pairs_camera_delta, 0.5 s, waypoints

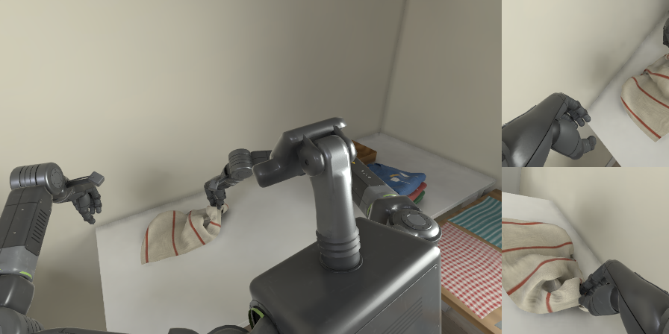R -117 133 979, 3 85 52, -80 -30 52, 0, tips 13 42 124, 21 52 126, 3 51 125, -13 47 122, -28 49 109. L -430 130 780, 4 83 56, 17 55 -82, 25, tips 15 -27 124, 21 -67 125, 4 -67 125, -12 -68 122, -28 -69 109. Base. Camera 675, -5 -86 -51

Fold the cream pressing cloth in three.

R: position x=+84 y=+16 z=-7 rotation rx=-0.2 ry=-0.9 rz=-0.9 thumb thumb_x=+7 thumb_y=+35 thumb_z=-20 index index_x=-2 index_y=-20 index_z=-10 middle middle_x=+2 middle_y=-11 middle_z=-5 ring ring_x=+0 ring_y=+1 ring_z=+0 little little_x=+0 little_y=+0 little_z=+0 | L: position x=+23 y=-8 z=+11 rotation rx=-0.3 ry=-3.4 rz=-2.1 grip=+1 thumb thumb_x=+0 thumb_y=+0 thumb_z=+0 index index_x=+0 index_y=+1 index_z=+0 middle middle_x=+0 middle_y=+0 middle_z=+0 ring ring_x=+0 ring_y=+0 ring_z=+0 little little_x=+0 little_y=+0 little_z=+0 | base forward=+0 left=+0 turn_left=+0.0
